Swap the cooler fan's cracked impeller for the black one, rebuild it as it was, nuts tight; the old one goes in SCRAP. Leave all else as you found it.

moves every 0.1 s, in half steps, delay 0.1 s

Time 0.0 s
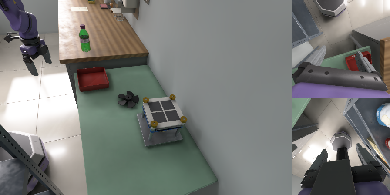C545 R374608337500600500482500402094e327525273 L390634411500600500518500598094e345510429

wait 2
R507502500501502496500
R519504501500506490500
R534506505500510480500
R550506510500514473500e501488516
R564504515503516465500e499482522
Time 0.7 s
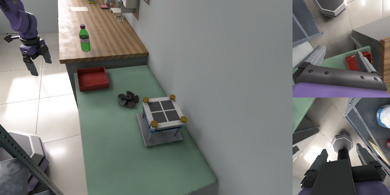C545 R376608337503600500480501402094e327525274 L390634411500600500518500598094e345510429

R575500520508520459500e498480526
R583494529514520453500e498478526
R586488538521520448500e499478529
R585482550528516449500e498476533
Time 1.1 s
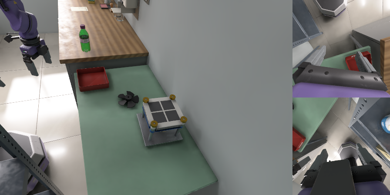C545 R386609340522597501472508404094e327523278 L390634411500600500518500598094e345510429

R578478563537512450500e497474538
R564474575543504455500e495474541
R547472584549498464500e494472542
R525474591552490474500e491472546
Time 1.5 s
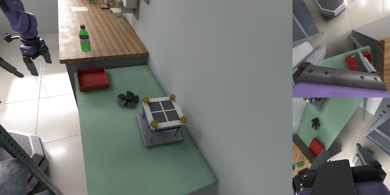C545 R400607348549586513468531410094e327519284 L390634411500600500518500598094e345510429

R504476592551480485500e492472548
R481484590547470497500e489472552
R461494580536462509500
R442506559520454520500e485474558
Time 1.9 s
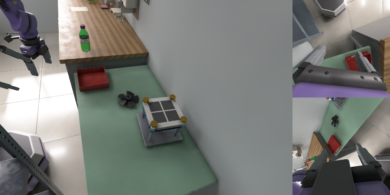C545 R404602365558570542482561423094e326514292 L390634411500600500518500598094e345509429

R430518531501448526500e481474560
R428530494483446530500e478474563
R429540455463450533500e475476564
R435540420449456532500e475478561
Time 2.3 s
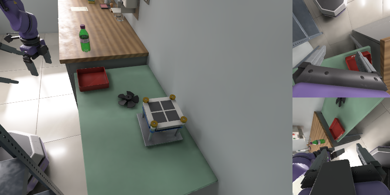C545 R394604372535573559495564424094e323510301 L390634411500600500518500598094e345510429

R446534391436464530500e475480558
R459524373431474526500e475484554
R472512365432482522500e479488549
R482500373437490518500e481492543
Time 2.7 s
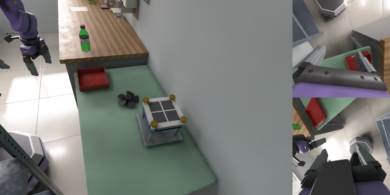C545 R384610357510592538505538408094e319506310 L390634411500600500518500598094e345510429

R489492387445494514500e484494535
R494486411457498508500e487496528
R497488440471498506500e491496518
R499492467483500503500
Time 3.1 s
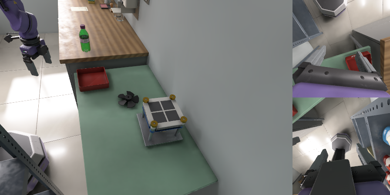C545 R382610339502599510508510401094e316505316 L390634411500600500518500598094e345510429

hold
hold
hold
L506476495500508500500
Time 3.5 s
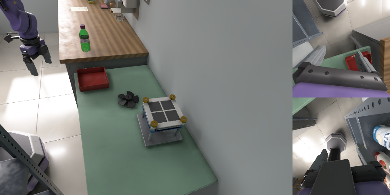C545 R382609333500600500508500400094e315505318 L390634411500600500518500598094e345510429

L514450488500514500500
L524416478500524500500
L529394474500532500500
L535378469500538500500
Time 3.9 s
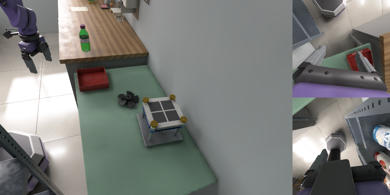C545 R382609333500600500508500400094e315505318 L391627410500600500524500597094e342507431

L537374470500538500500
L535378469500538500500
L533388472500534500500
L528404476500530500500
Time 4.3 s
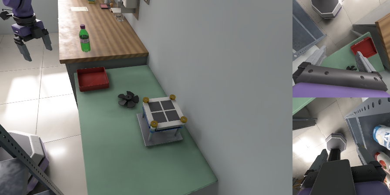C545 R382609333500600500508500400094e315505318 L397607405500600500544500590094e336504436

L523422479500524500500
L514450488
L508474493500508500500
hold
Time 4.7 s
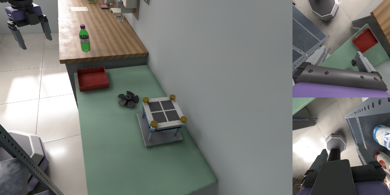C545 R382609333500600500508500400094e315505318 L401593401500600500557500582094e334503437

hold
hold
hold
B507500506
B520500517
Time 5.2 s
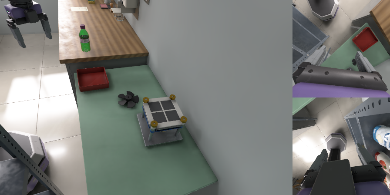C545 R382609333500600500508500400094e315505318 L402592401500600500558500581094e334503437

B534501530
L513508502 B546502541
R513506502 B556502548
B563503552
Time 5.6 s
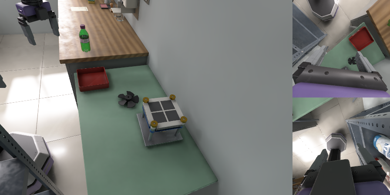C545 R396608340501600500515500401094e331505319 L410592408501600500552499586094e341503440

R502500504500498500500 L500500503 B565503555
B564503556
B559503550
R496498502500500500500 B551502545
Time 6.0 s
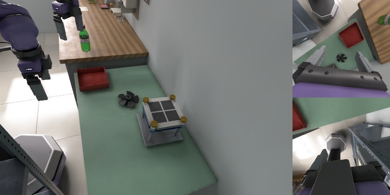C545 R427609357500600500531500405094e365505326 L431592427500600500538500593094e356503447

B541502535
R494498498 B528501523
L492496497 B513501511
R492496494 L492496494
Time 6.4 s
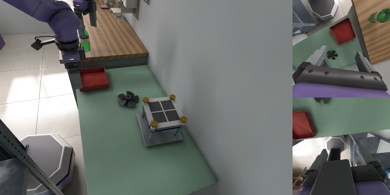C545 R446609372499600500541500409094e388505334 L442593442500600500527500596094e365503453

hold
hold
hold
hold
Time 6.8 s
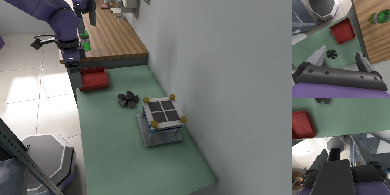C545 R445608371500600500541500409094e388505334 L441592441501600500527500596094e366503453

hold
hold
hold
L498498499
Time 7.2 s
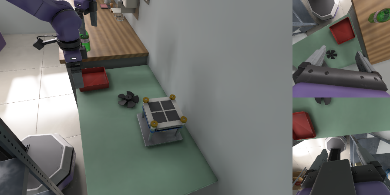C545 R446609371500600500541500409094e388505334 L442593442500600500527500596094e366503453

hold
hold
B503500503
B513500514
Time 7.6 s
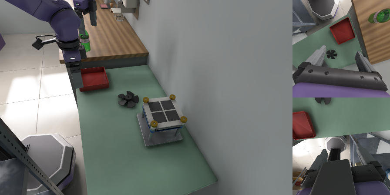C545 R446609371500600500541500409094e388505334 L442592442500600500527500596094e366503453

B529501529
R506502505 L505502504 B543501542
L511508508 B551502547
L511508508 B551502548
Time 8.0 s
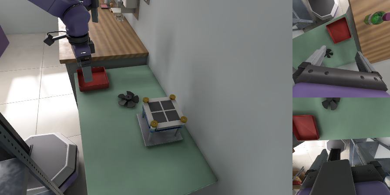C545 R454608382501600500549500413094e401505341 L444591451501600500519499598094e369503457

B543501542
R491496498 L491496498 B528500526
L486492492 B513500511
R486494489 B512500498
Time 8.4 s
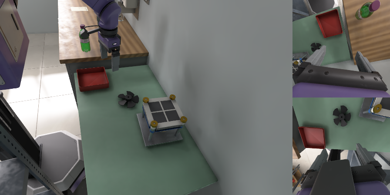C545 R472609402499600499558500419094e422505353 L455593471500600500508501600094e376503466

L493494490 B525500489
B542499480
B552498474
R522510507 L524512508 B553498474
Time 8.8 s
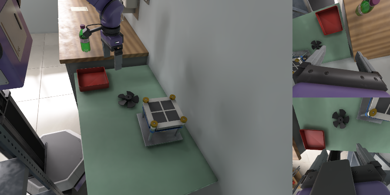C545 R478607401501600500557500418094e430505355 L461591469502600500510499599094e387503468

B546499479
B531499485
B514499492
R478492496
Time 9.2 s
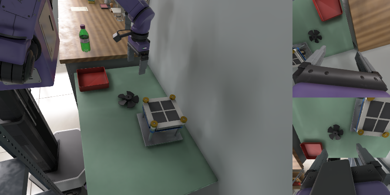C545 R501610401499600500552500414094e446505356 L489594470499600500516500599094e411503472

hold
L492496501
hold
hold
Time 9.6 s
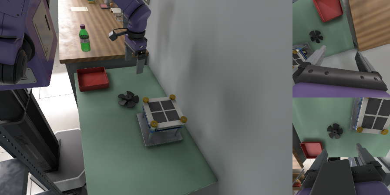C545 R498608399501600500551500414094e447505356 L487591468501600500517500599094e412503472

hold
hold
hold
hold
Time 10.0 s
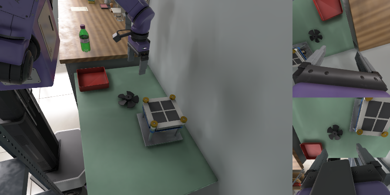C545 R501609400500600500551500414094e447505357 L490593469500600500517500599094e412503473

hold
hold
hold
R519504494500522500460 B500500500
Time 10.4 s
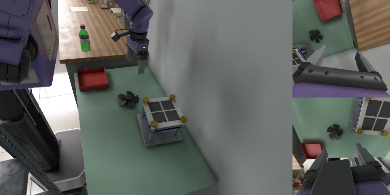C545 R500609400500600500551500414094e447505357 L488592469500600500517500599094e412503473

R541510488500548500460e531516505
R574522480500578500460e544528518
R597530477500600500476e555538523
R612538473500614500500e564548525
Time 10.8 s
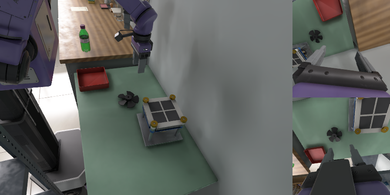C545 R505610399500600500532500405054e450507358 L488592469501600500517500599094e412503473

R616540471501622498500e565558526
R616542471501624498500e570564519
R614544470500624497500e573572516
R613548471500624497500
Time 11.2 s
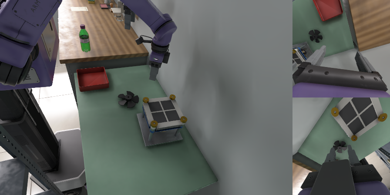C545 R524617394499600500467500406040e461516362 L489593469500600500517500599094e412503473

R607554472500622497500
R597556477501612498500
R579554481501598498500
R555550486501578498500
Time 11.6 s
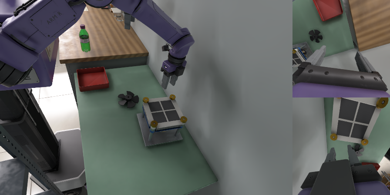C545 R541625390499600500414499448040e472529365 L489592469500600500517500599094e412503473

R534544490500560497500
R518530496500538497500
hold
hold
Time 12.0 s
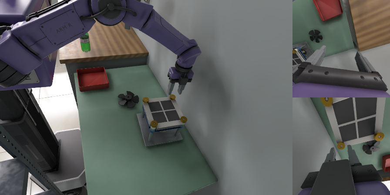C545 R549632388499600500402499482040e478539366 L489592469500600500517500599094e412503473

hold
hold
R497518500
R496536502
